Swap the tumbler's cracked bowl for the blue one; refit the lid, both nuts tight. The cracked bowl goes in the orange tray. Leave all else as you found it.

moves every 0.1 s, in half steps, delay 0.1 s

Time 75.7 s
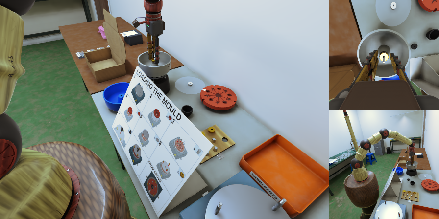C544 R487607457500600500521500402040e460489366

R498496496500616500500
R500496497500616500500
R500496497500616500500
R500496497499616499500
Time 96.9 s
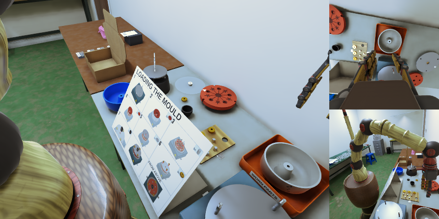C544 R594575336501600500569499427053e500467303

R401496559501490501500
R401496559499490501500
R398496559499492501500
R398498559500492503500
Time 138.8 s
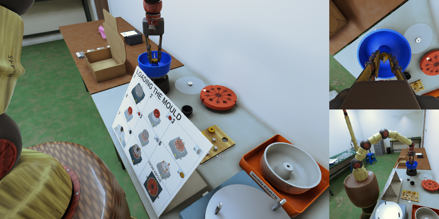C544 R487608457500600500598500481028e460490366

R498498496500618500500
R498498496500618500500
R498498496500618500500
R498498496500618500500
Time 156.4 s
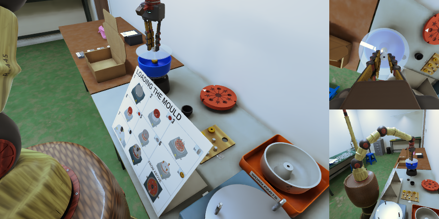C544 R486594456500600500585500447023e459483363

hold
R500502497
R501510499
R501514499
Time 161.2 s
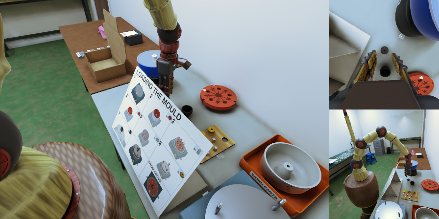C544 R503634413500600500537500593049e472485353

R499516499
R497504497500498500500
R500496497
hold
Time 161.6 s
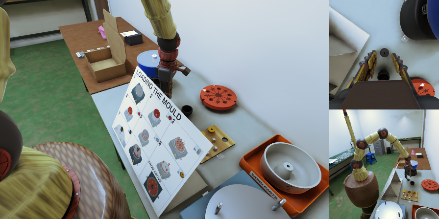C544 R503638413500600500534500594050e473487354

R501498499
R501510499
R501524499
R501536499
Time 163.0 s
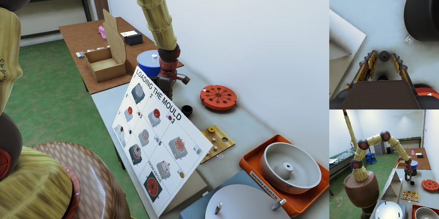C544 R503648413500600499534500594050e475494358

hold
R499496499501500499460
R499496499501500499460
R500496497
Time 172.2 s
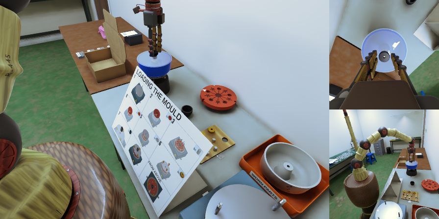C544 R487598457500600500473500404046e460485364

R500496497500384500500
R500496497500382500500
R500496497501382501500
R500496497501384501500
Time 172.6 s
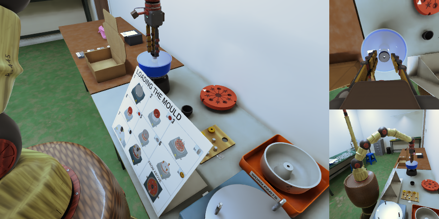C544 R487598457500600500553500415046e459485364

R501496496500384500500
R500496497500384500500
R498496496500384500500
R500496497500384500500
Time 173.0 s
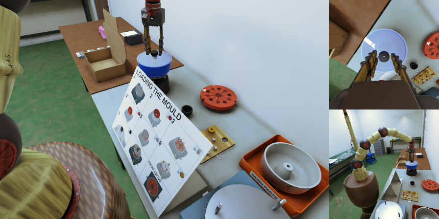C544 R487598457500600500598500482046e460485364

R500496497500382500500
R500496497501382501500
R500496497501384501500
R501496496501384501500
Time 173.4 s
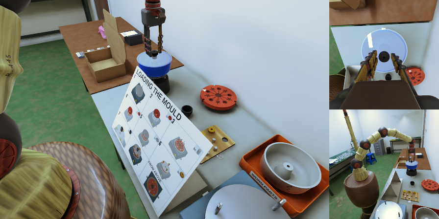C544 R487598457500600500573500569046e460485364

R500496497501384499500
R498496496501384499500
R498494496500384500500
R500494497500382500500
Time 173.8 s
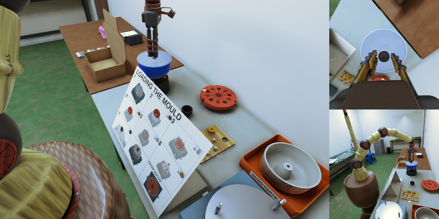C544 R487599457500600500499500600046e459485364

R500496497501382501460
R500498497501384501460
R500496497500392500460
R500494497500430500500
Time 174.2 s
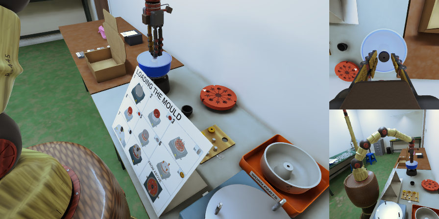C544 R487599457500600500432500573046e460485364

R498496496500472500500
R501496496500496500460
R500496497500500500461
hold
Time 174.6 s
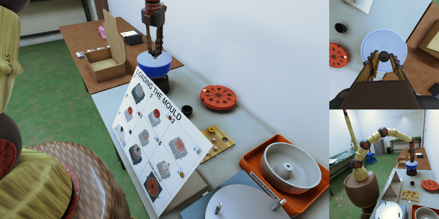C544 R486598457500600500413500549034e460485364

hold
R500496497501546499500
R500496497501592499500
R500498497500616500500
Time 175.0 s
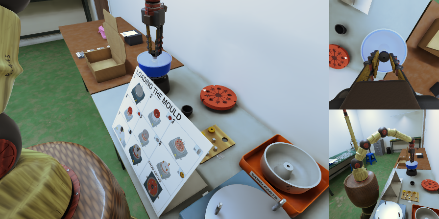C544 R486598457500600500425500566034e460485364

R500498497500618500500
R501498496500618500500
R501498496500618500500
R500498497500618500500
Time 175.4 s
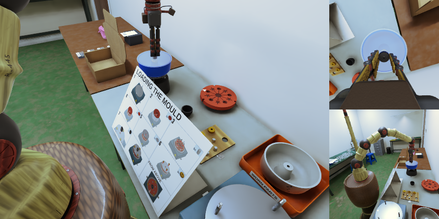C544 R487599457500600500498500600034e460485364

R500498497499616499500
R500498497499616499500
R498498496500618500500
R498498496500618500500
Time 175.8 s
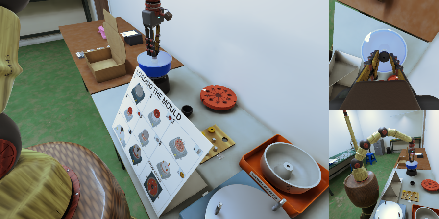C544 R487599457500600500565500576034e460485364

R498498496500618500500
R498498496500618500500
R498498496500618500500
R498498496500618500500
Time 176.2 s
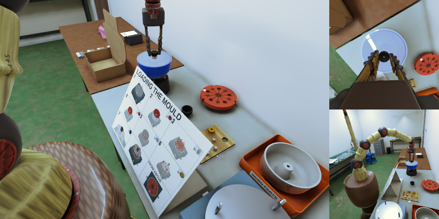C544 R487599457500600500600500502034e460485364

R498498496500618500500
R500498497500616500500
R500498497500616500500
R500498497500618500500
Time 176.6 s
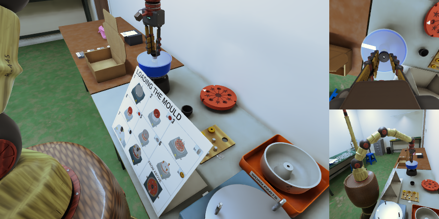C544 R487599457500600500568500427034e460485364

R500498497500618500500
R500498497500618500500
R499498499500618500500
R499498499500618500500
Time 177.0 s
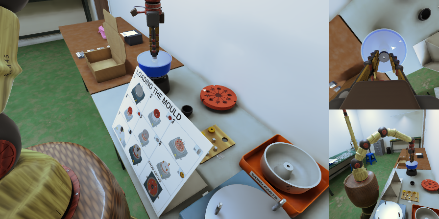C544 R487599456500600500481500402034e460485364

R500498497500618500500
R500498497500618500500
R500496497500616500512
R500496497500616500500
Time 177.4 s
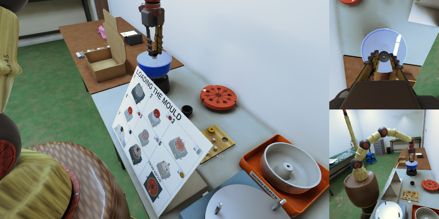C544 R487599456500600500420500440034e460485364

R500496497500610500500
R500496497499568501500
R500496497499516501500
R500496497500454500500
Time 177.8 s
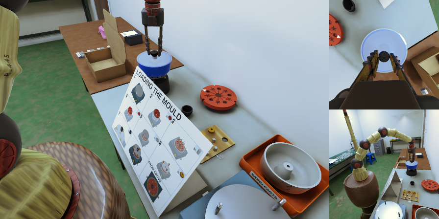C544 R487599457500600500400500506040e460485364

R500494497503410500500
R498494496501386501500
R500494497500382500500
R500496497500384500500
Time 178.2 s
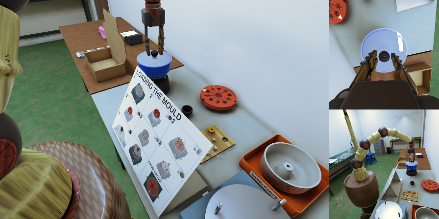C544 R487599457500600500410500456046e460485364

R500496497500384500500
R500496497501384501500
R500496497501382501500
R501496496500384500500
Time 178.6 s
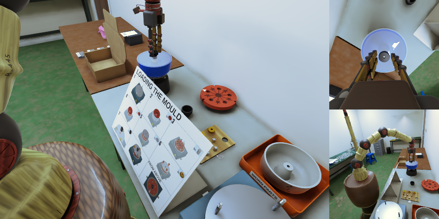C544 R486599457500600500483500402046e460485364

R501496496500384500500
R500496497500384500500
R500496497501382501500
R498496496501382501500
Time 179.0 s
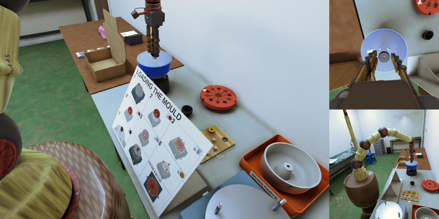C544 R487599457500600500553500415046e460486364

R498496496500384500500
R500494497500384500500
R500496497500384500500
R500496497501384501500
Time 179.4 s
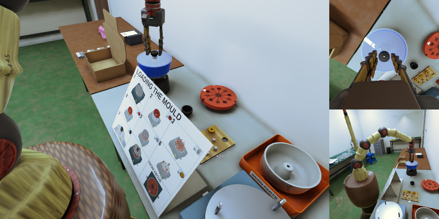C544 R486599457500600500598500482046e460486364

R500496497501384501500
R500496497503384500500
R500496497501382499500
R498496496500382500500
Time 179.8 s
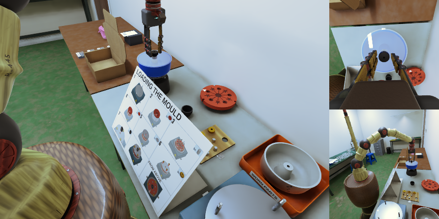C544 R487599457500600500580500560046e460485364

R500496497500384500500
R500496497500384500500
R500496497500384500500
R498496496501384501500
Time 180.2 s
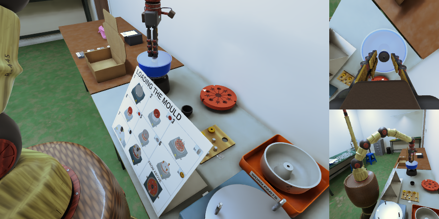C544 R487599457500600500509500600046e460486364

R500496497501384501460
R501496496501382501460
R500496497500390500460
R498496496500430500500
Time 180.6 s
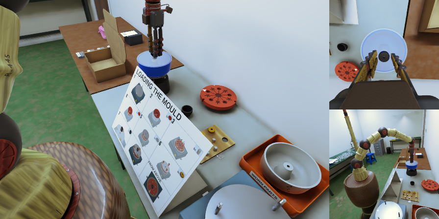C544 R487599457500600500425500566043e460486364

R500494497500472500460
Re503502511
hold
hold
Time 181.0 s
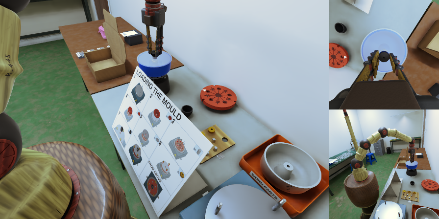C544 R487599457500600499413500549034e460485364

hold
hold
R498496496501546499500
R498496496501594499500
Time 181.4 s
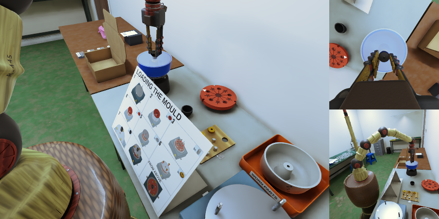C544 R487599457500600499414500551034e460485364

R500498497500616500500
R500498497500616500500
R500498497500618500500
R500498497500618500500
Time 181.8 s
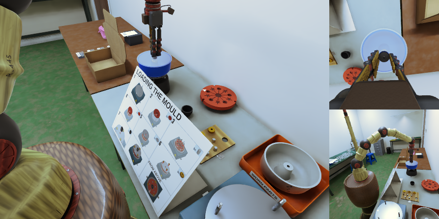C544 R487599457500600500467500595034e460485364

R498498496500618500500
R498498496500618500500
R500498497500618500500
R500498497500616500500
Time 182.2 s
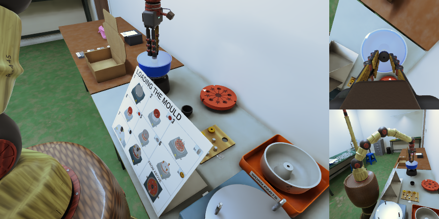C544 R487599457500600500549500587034e460485364

R500498497500616500500
R500498497499618499500
R500498497500618500500
R500498497500618500500
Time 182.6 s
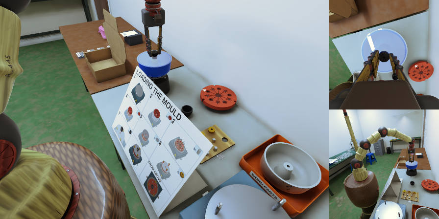C544 R487599457500600500599500512034e460485364

R500498497500618500500
R500498497500618500500
R500498497500618500500
R500498497500618500500
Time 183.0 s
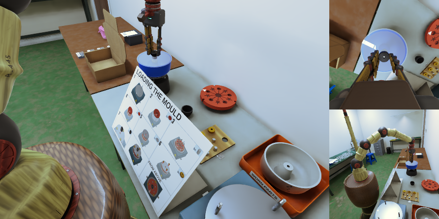C544 R487599456500600500575500434034e460485364

R500498497500616500500
R500498497500616500500
R500498497500618500500
R500498497500618500500
